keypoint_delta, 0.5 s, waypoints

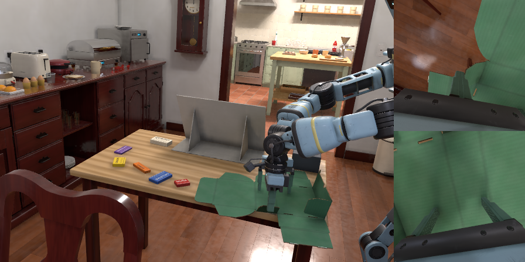R 327 603 1169, -3 98 -21, -99 0 14, 99. L 266 563 961, -1 99 -12, 13 12 98, 0. Base. Camera 619, 2 32 95, 100 -5 0

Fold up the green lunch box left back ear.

R501512500503499501502501500 L500486518507498550507506550 B500500500
